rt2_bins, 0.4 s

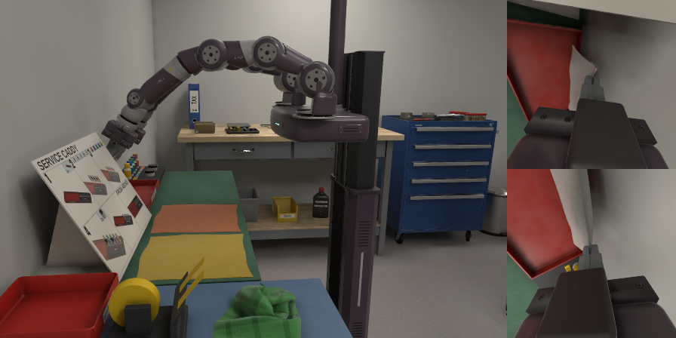R 709 -120 145, 53 -1 -85, 85 0 53, 3. L 708 66 163, 53 -1 -85, 85 -2 53, 2. Base. Camera 389 1393 431, -12 -97 -22, -99 12 1

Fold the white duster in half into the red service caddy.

0 128 128 128 128 128 128 253 128 128 128 128 128 128 250 128 128 128
